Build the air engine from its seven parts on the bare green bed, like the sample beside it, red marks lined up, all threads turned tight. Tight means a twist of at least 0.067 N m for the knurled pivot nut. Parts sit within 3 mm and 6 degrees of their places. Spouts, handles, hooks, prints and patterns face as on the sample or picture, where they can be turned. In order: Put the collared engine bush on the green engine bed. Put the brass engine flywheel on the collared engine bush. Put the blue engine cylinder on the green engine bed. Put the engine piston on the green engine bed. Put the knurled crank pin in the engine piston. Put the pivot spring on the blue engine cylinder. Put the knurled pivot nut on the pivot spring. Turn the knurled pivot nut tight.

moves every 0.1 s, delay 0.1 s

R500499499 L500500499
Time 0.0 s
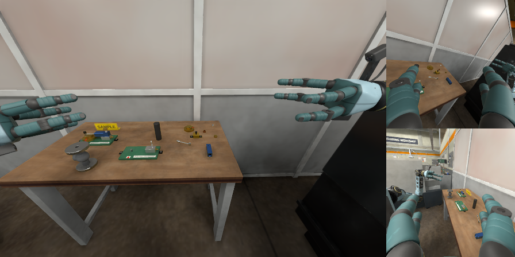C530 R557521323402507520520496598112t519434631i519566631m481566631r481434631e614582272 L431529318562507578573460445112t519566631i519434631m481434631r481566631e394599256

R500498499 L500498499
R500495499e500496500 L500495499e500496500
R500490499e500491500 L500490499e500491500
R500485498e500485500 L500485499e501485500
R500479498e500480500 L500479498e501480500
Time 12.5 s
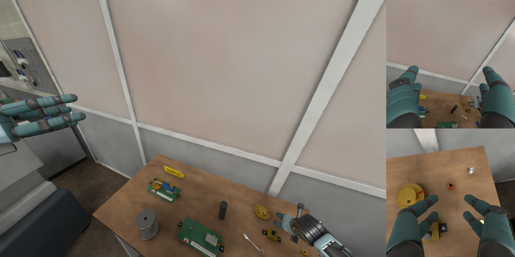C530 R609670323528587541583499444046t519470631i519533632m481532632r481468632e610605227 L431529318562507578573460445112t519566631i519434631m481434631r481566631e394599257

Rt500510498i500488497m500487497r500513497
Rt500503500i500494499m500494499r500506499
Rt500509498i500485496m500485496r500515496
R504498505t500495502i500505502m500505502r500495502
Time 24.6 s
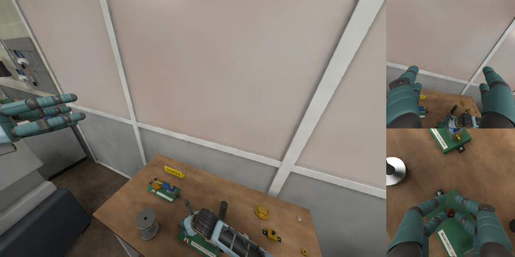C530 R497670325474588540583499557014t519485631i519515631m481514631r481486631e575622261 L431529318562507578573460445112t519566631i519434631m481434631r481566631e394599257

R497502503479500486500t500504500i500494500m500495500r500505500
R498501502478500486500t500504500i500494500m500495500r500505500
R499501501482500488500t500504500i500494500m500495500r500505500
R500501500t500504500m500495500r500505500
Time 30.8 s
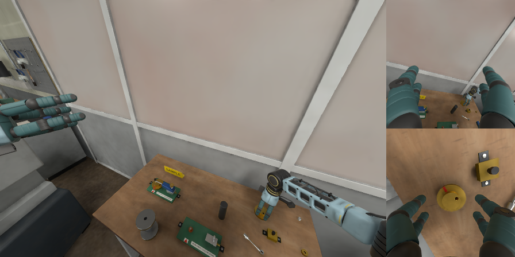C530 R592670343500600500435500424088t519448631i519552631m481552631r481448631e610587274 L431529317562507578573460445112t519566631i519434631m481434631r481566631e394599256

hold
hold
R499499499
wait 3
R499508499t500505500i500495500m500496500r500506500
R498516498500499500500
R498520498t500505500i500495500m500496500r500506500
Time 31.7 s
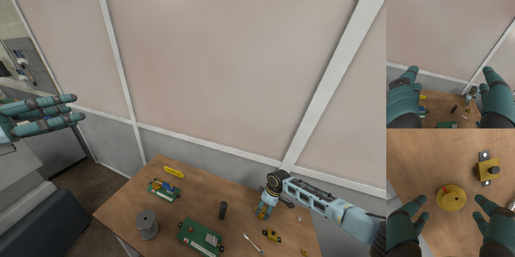C530 R592671343500600500435500424086t519449631i519551631m481552631r481449631e610587274 L431529317562507578573460445112t519566631i519434631m481434631r481566631e394599256

R499520498t500505500i500495500m500495500r500506500
R499518499t500505500i500494500r500506500
R500516499500500500500t500505500i500495500m500495500r500506500
R500511499t500505500i500495500m500495500r500506500
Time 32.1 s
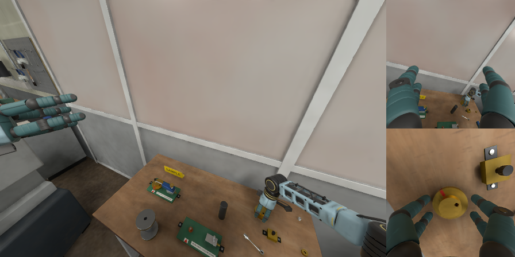C530 R592678343500600500436500423071t519457631i519544631m481546631r481457631e608590275 L431529317562507578573460445112t519566631i519434631m481434631r481566631e394599256

Rt500505500i500495500m500495500r500505500
Rt500505500i500495500m500495500r500505500
Rt500501500i500495500m500495500r500500501
Rt500499500i500499500m500495500r500499500
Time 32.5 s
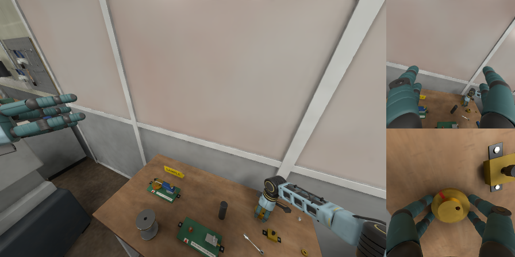C530 R592680343500600500436500423062t519461631i519539631m481540631r481461631e606592275 L431529317562507578573460445112t519566631i519434631m481434631r481566631e394599256

Rm500495500
Rt500501500i500499500m500499500r500501500
Rt500515498i500478497m500480497r500522497
Rt500529493i500459487m500461487r500542487
Rt500537488i500448476m500448476r500553476
hold
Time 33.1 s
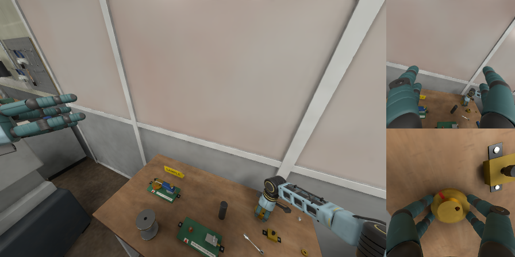C530 R592680343500600500436500423056t519463630i519536631m481536631r481463631e606592275 L431529317562507578573460445112t519566631i519434631m481434631r481566631e394599256

Rr500551477
R499495499i500449475
R499489499500500500500e504493501
R500483499
R500478499
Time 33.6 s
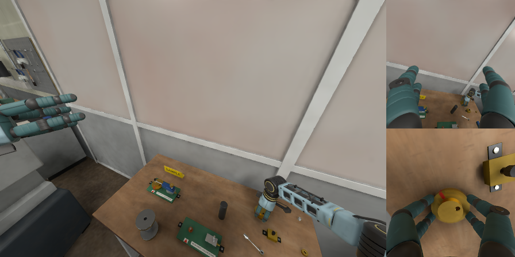C530 R591680342500600500436499423056t519464630i519536631m481536631r481464631e606591275 L431529317562507578573460445112t519566631i519434631m481434631r481566631e393599256

R500480499
R499484499
hold
hold
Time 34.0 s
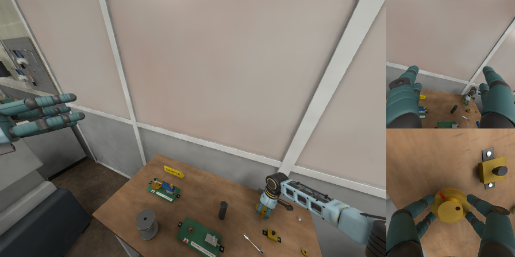C530 R592675342500600500436500423056t519464630i519536631m481536631r481464631e609588274 L431529317562507578573460445112t519566631i519434631m481434631r481566631e393599256

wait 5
R499496499
hold
hold
R499488499501502500500
R498479498501504500500
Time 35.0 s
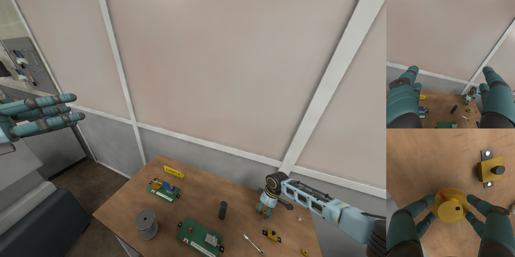C530 R591674343500600500436499423056t519464630i519536631m481536631r481464631e609588274 L431529317562507578573460445112t519566631i519434631m481434631r481566631e393599256

R496464498503508499500
R491452496506512499500
R483442494510516498500
R475438492514520499500
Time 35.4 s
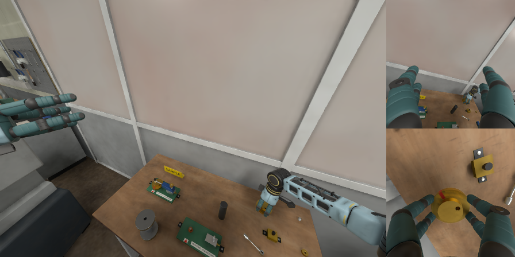C530 R591667342500600502432501427056t519464630i519536631m481536631r481464631e613584272 L431529317562507578573460445112t519566631i519434631m481434631r481566631e393599256

R464439489517523501500
R455444487518526503500
R447452485518528507500
R442460484516529510500
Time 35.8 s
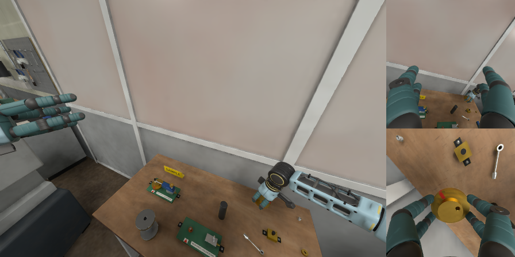C530 R581647340503598519415513449056t519464630i519536631m481536631r481464631e619578266 L431529317562507578573460445112t519566631i519434631m481434631r481566631e393599256

R437469483512529514500
R434476483507530516500
R433483483503530518500e482517521
R432488484500531519500e476521525
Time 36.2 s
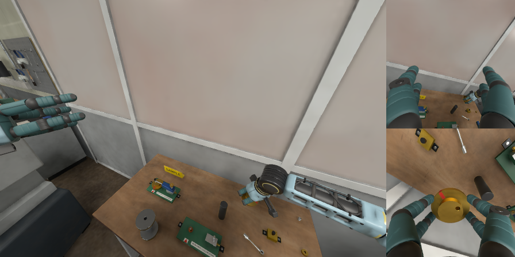C530 R561636336500594533402507481056t520464630i519536631m481536631r481464631e618579267 L431529317562507578573460445112t519566631i519434631m481434631r481566631e394599256

R432494483498530519500e471525526
R431498483496530519500e466529526
R432504483493530517500e459531527
R433509484489530515500i501449475m501449476r501551477
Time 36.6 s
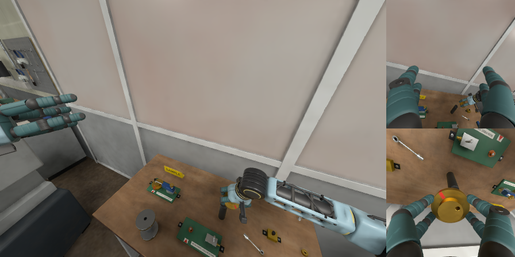C530 R539635331493594533402487515056t520464630i519536631m481536631r481464631e610587274 L431529317562507578573460446112t519566631i519434631m481434631r481566631e394599256

R434516485485530511500i501449475m501449476r501551477
R436522485482529507500i501449475m501449476r501551477
R440530486481528502500t499534490i501449475m501449476r501551477
R446538487482526498500i501449475m501449476r501551477
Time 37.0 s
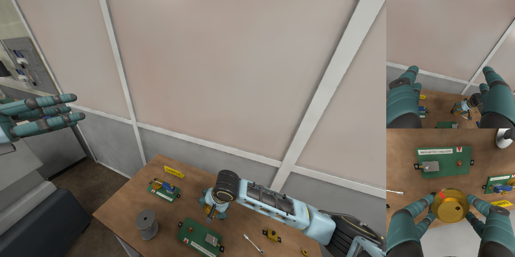C530 R520639327489596524414479546056t520464630i519536631m481536631r481464631e593597283 L431529317562507578574460446112t519566631i519434631m481434631r481566631e394599256

R455547489484524496500i501449475m501449476r501551477
R464553490487521495500i501449475m501449476r501551477
R476552493491517496500i501449475m501449476r501551477
R486546495494513497500i501449475m502449476r502551477
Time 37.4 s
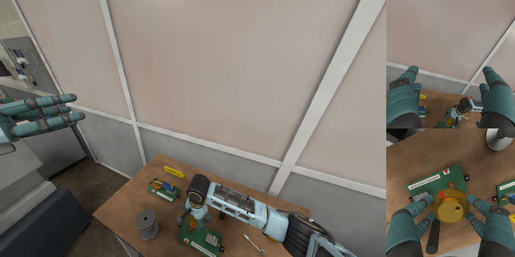C530 R502655322497600505433495574056t520464630i519536631m481536631r481464631e573605286 L431529317562507578574460446112t519566631i519434631m481434631r481566631e394599256

R494535497i502449475m502449476r502551477
R499524498499504500500i502449475m502449476r502551477
R501513499i502449475m502449476r502551477
Ri502449475m502449476r502551477
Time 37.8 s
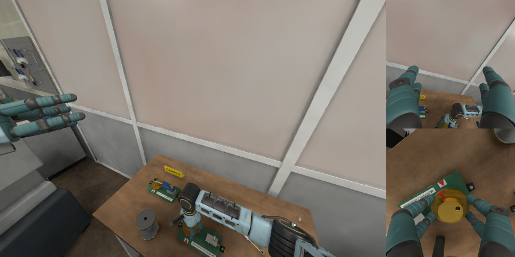C530 R498668321500600499442501581056t520464630i519536631m481536631r481464631e565608284 L431529317562507578573460446112t519566631i519434631m481434631r481566631e394599256

Ri502449475m502449476r502551477
Ri502449475m502449476r502551477
Ri502449475m502449476r502551477
Ri502449475m502449476r502551477
Ri502449475m502449476r502551477
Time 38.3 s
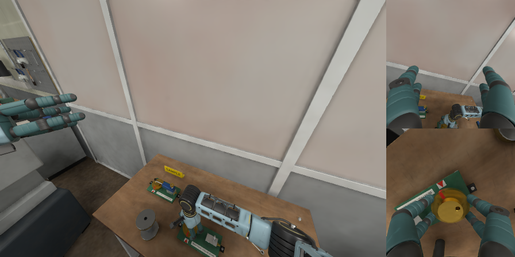C530 R498671321500600499442500582056t520464630i519536631m481536631r481464631e565609284 L431529317562507578573460445112t519566631i519434631m481434631r481566631e394599256

Ri502449475m502449476r502551477
R502497499i502449475m502449476r502551477
Ri502449475m502449476r502551477
Ri502449475m502449476r502551477
Ri502449475m502449476r502551477
Ri502449475m502449476r502551477
Ri502449475m502449476r502551477
Ri502449475m502449476r502551477
R501497500501500500500i502449475m502449476r502551477
R501499501i502449475m502449476r502551477
R501500501502500500500i502449475m502449476r502551477
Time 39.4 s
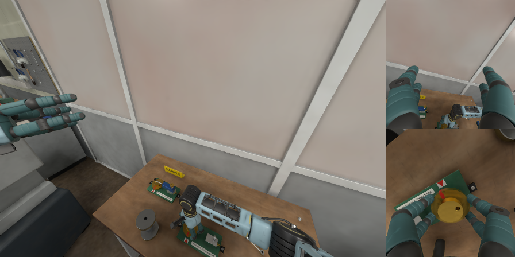C530 R498671321500600500442500582056t520464630i519536631m481536631r481464631e565609284 L431529317562507578573460445112t519566631i519434631m481434631r481566631e394599256

R500500501i502449475m502449476r502551477
R500501500i502449475m502449476r502551477
R501501499i502449475m502449476r502551477
R501502499i502449475m502449476r502551477
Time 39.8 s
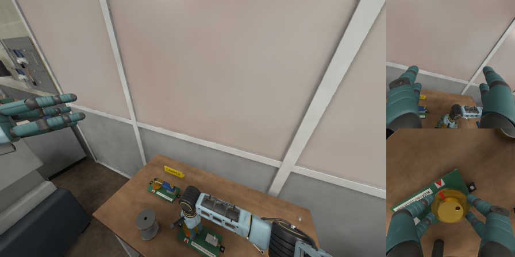C530 R498672322500600501442499582056t520464630i519536631m481536631r481464631e565609283 L431529317562507578573460445112t519566631i519434631m481434631r481566631e394599256

R501503499i502449475m502449476r502551477
R501502499i502449475m502449476r502551477
Ri502449475m502449476r503551477
Ri502449475m503449476r503551477
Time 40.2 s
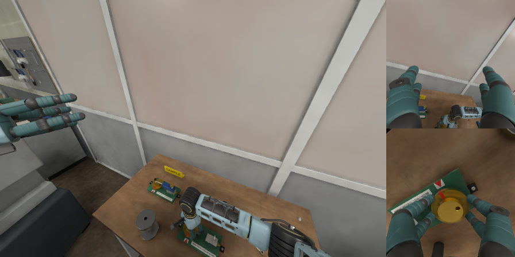C530 R498674322500600501442499582056t520464630i519536631m481536631r481464631e564609283 L431529317562507578573460445112t519566631i519434631m481434631r481566631e394599256

Ri502449475m503449476r503551477
Ri503449475m503449476r503551477
Ri503449475m503449476r503551477
R501498499i503449475m503449476r503551477
R500501499i503449474m503449475r503551477
R500504499i503449474m503449475r503551477
R500505499i503449475m503449476r503551477
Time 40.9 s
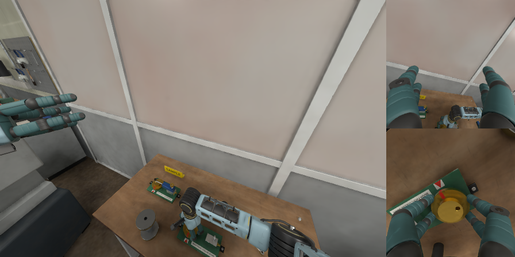C530 R498675322500600501442499582056t520464630i519536631m481536631r481464631e564609283 L431529317562507578573460445112t519566631i519434631m481434631r481566631e394599256

R500503499i503449475m503449476r503551477
R500501499i503449475m503449476r503551477
Ri503449475m503449476r503551477
Ri503449475m503449476r503551477
Ri503449475m503449476r503551477
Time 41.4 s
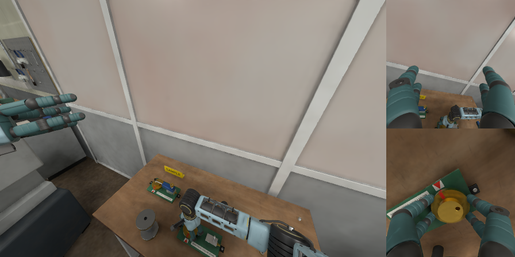C530 R498676322500600501442499582056t519464630i519536631m481536631r481464631e563610283 L431529317562507578573460445112t519566631i519434631m481434631r481566631e394599256

Ri503449475m503449476r503551477
Ri503449475m503449476r503551477
R500501499t499518497i502471492m502471492r502528493
R500500499t500501500i500500499m500501500r500500501
R501499499t500498500i500502500m500502500r500498500
Rt500496500i500504500m500504500r500496500
Rt500491500i500510500m500510500r500491499
Rt499486500i500514500m500514499r500487499
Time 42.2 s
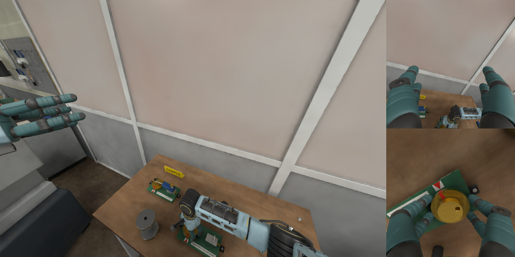C530 R498676322500600501442499582064t519460630i519540631m481540631r481459631e563610283 L431529317562507578573460445112t519566631i519434631m481434631r481566631e394599256

Rt499491501i500510500m500510500r500491500
Rt499497500i500504500m500504500r500496500
R501497499t500509500i500493500m500493500r500508500
R501487499500499501500t500513500i500488500m500488500r500513500
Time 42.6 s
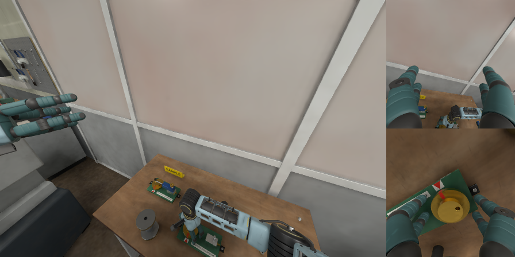C530 R498676322500600501442499582084t518450631i519550631m481550631r481450631e564610283 L431529317562507578573460445112t519566631i519434631m481434631r481566631e394599256

R502473498501499501500t500513500i500488500m500488500r500513500
R505456497504497504500t500511500i500488500m500488500r500512500e521491506
R511445496507496506500t500505500i500493500m500493500
R523443493511494509500t500516497i500476495m500476495r500525495
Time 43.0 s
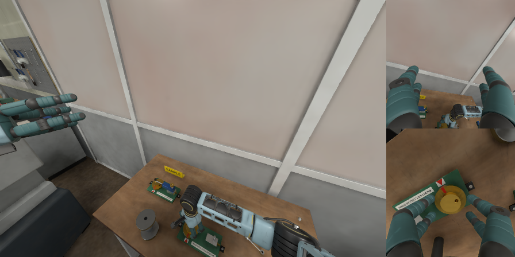C530 R499669322498600503441497581057t519464631i519538631m481538631r481463631e567609284 L431529317562507578573460445112t519566631i519434631m481434631r481566631e394599256

R537449489514494511500t500504500i500494500m500494500r500506500
R550465484516493511500t500498501i500502501m500502501r500497501
R560482480517492510500
R564497476515492506500
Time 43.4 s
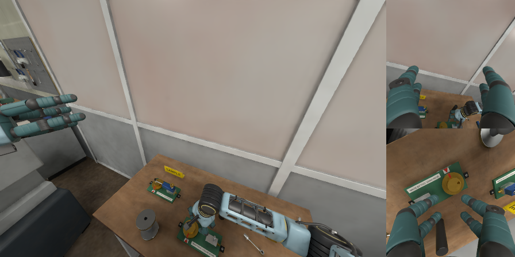C530 R510652319485597519437476574042t519470631i519528631m481529631r481472631e585606280 L431529317562507578573460445112t519566631i519434631m481434631r481566631e394599256

R565506474513492501500t500499500m500502500
R564512472509491497500
R563515472506491493500
R562517471504492491500
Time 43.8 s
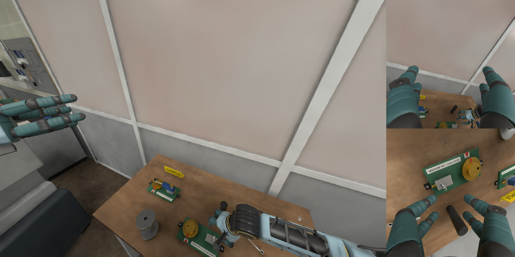C530 R530654312480593531431465564047t519468631i519532631m481532631r481469631e609598266 L431529318562507578573460445112t519566631i519434631m481434631r481566631e394599256

R561517471502492489500
R560516470499492488500
R560516469495492487500
R560516469490492488500
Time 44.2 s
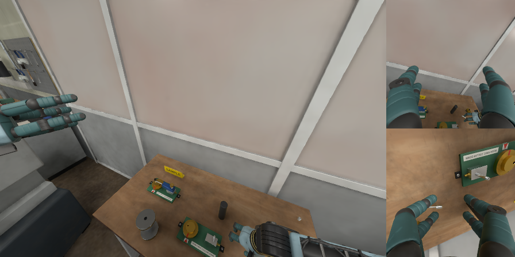C530 R551660303489594531422472556047t519468631i519532631m481532631r481469631e621585255 L431529318562507578573460445112t519566631i519434631m481434631r481566631e394599256

R560515468485492489500
R559514468482492491500
R559513467481493493500
R558513466483494496500
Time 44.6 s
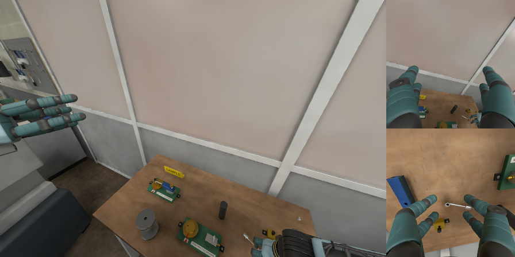C530 R570665293498599516415490551048t519468631i519532631m481532631r481469631e626573249 L431529318562507578573460445112t519566631i519434631m481434631r481566631e394599256

R556513465486494499500
R547513468491496500500
R536512473495497500500
R521508482
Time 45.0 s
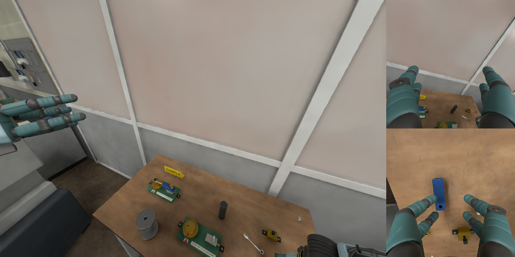C530 R586669283499600502412498547048t519468631i519532631m481532631r481469631e628562245 L431529318562507578573460445112t519566631i519434631m481434631r481566631e394599256

R510504490
hold
hold
hold
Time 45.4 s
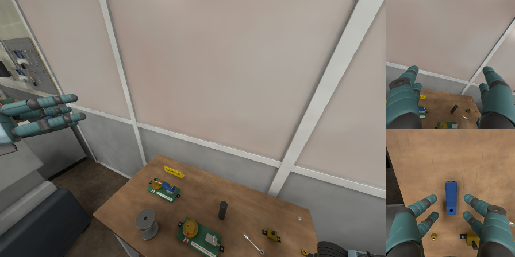C530 R591671279499600500411499546048t519468631i519532631m481532631r481469631e628559243 L431529318562507578573460445112t519566631i519434631m481434631r481566631e394599257

hold
hold
R499500499
hold
R499500500
R499500500
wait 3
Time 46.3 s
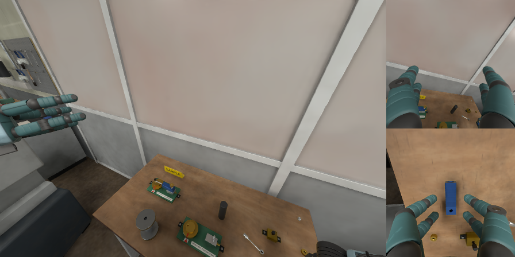C530 R591671279499600500411499546048t519468631i519532631m481532631r481469631e628559244 L431529318562507578573460445112t519566631i519434631m481434631r481566631e394599256

R500509500t500505500i500494500m500495500r500505500
R500518501500499499500
R500523501t500505500i500494500m500495500r500505500
R500522501t500505500i500494500m500495500r500505500
R500515500t500505500i500494500m500495500r500505500
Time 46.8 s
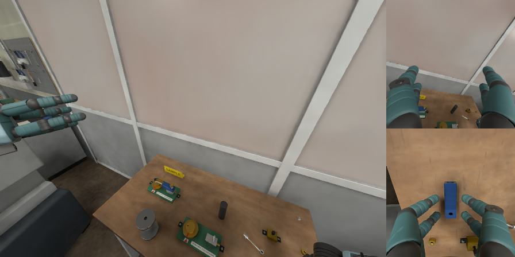C530 R591676279500600500411500545038t519473631i519527632m481528631r481473631e628563245 L431529318562507578573460445112t519566631i519434631m481434631r481566631e394599257

Rt500505500i500494500m500494500r500506500
Rt500505500i500494500m500495500r500506500
Rt500505500i500494500m500495500r500506500
Rt500505500i500494500m500495500r500506500
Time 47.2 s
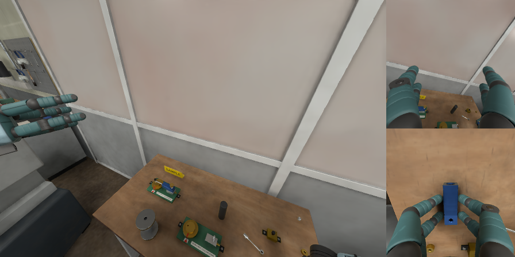C530 R591679279500600500411500545026t519478631i519521632m481522631r481478631e628567245 L431529318562507578573460445112t519566631i519434631m481434631r481566631e394599256

Rt500501500i500499500m500495500r500506500
Rt500505498i500491496m500492497r500508497
Rt500515494i500476489m500478490r500522490
Rt500524489i500464479m500465481r500534480
Rt500526487i500462476m500463478r500537477
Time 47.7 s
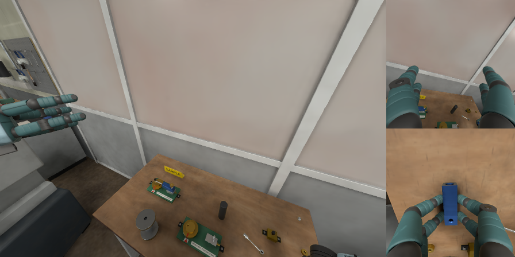C530 R591679279500600500411500545019t519482631i519517631m481518631r481483631e628567245 L431529318562507578573460445112t519566631i519434631m481434631r481566631e394599256

hold
Rt500524488i500462476
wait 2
R499493499
R499486499
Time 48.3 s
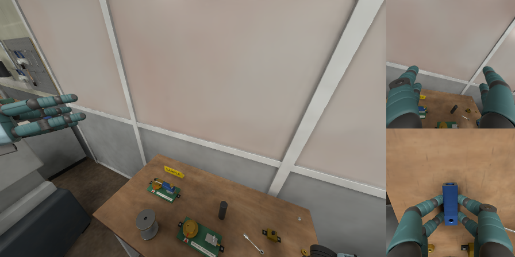C530 R591679279500600500411500545017t519483630i519517631m481517631r481484631e628567245 L431529318562507578573460445112t519566631i519434631m481434631r481566631e394599256

R500482499
R500482499
R500487499
hold
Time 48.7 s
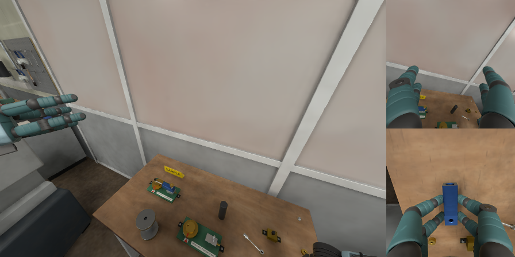C530 R591675279500600500411500545017t519483630i519517631m481517631r481484631e628563244 L431529318562507578573460445112t519566631i519434631m481434631r481566631e394599256

hold
hold
hold
R496489501500503500500
R491478503500508500500
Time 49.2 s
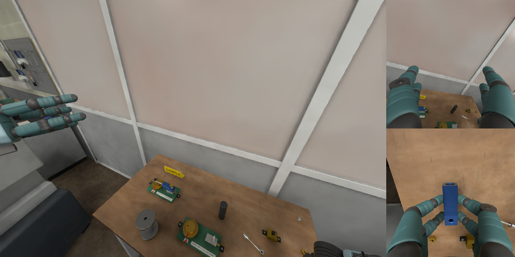C530 R591673279500600500411500545017t519483630i519517631m481517631r481484631e628562244 L431529318562507578573460445112t519566631i519434631m481434631r481566631e394599256

R477468510500516500500
R464465516501523500500
R452467521500530500500
R445472525500535500500
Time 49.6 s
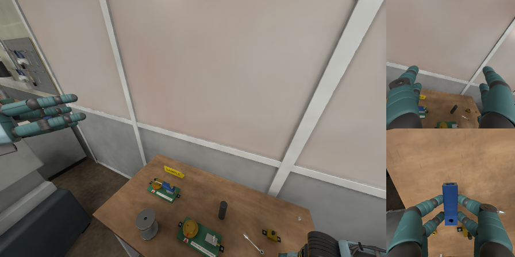C530 R583664283500600500421500561017t519483630i519517631m481517631r481484631e628560244 L431529318562507578573460445112t519566631i519434631m481434631r481566631e394599257

R442477526500539500500
R441482527501542500500e484553532
R441485527501543500500
R441488527501543500500
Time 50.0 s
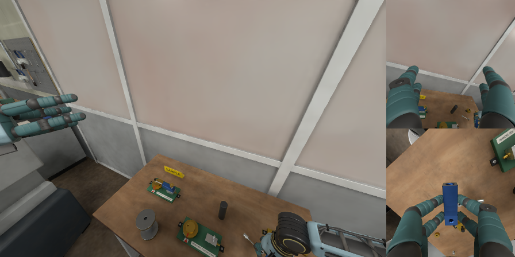C530 R565656291500600500454500589017t519483630i519517631m481517631r481484631e626573251 L431529318562507578574460446112t519566631i519434631m481434631r481566631e394599256

R440490527501543500500
R438491527501542500500
R437493527501541501500
R437495527501539501500
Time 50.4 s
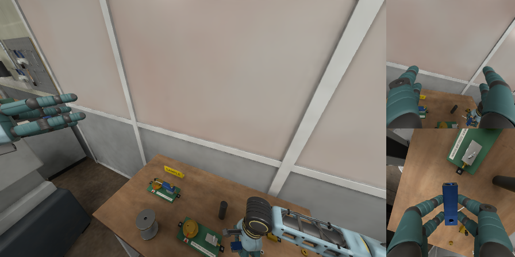C530 R545653301501600500500500600017t519483630i519517631m481517631r481484631e615591264 L431529318562507578574460446112t519566631i519434631m481434631r481566631e394599256

R437499527501535501500
R440503526501530500500
R451510521501521500500
R465514515501513500500
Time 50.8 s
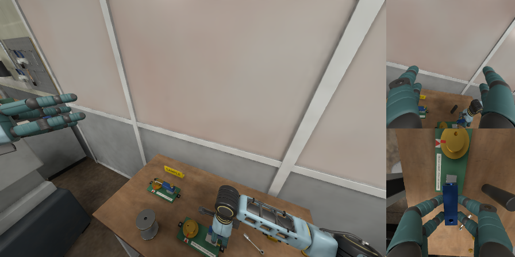C530 R525653309501600500538500593017t519483630i519517631m481517631r481484631e596604275 L431529318562507578574460446112t519566631i519434631m481434631r481566631e394599256

R480512507
hold
R498502500501501501500
hold
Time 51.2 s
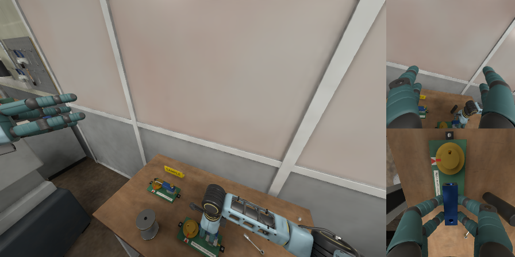C530 R518657312501600500545500589017t519483630i519517631m481517631r481484631e586607278 L431529317562507578573460446112t519566631i519434631m481434631r481566631e394599256

hold
Rt500523489m500463477r500536477
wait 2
R502500499
hold
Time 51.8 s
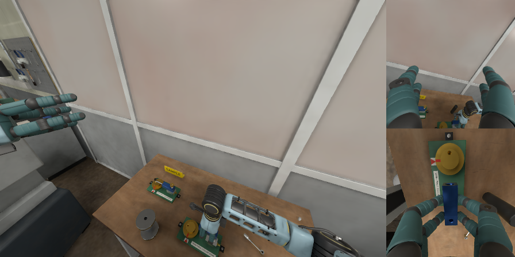C530 R518657312501600500545499589017t519483630i519517631m481517631r481484631e586607278 L431529317562507578573460445112t519566631i519434631m481434631r481566631e394599256

hold
hold
R501501499
R502503499501500501500
R502505499
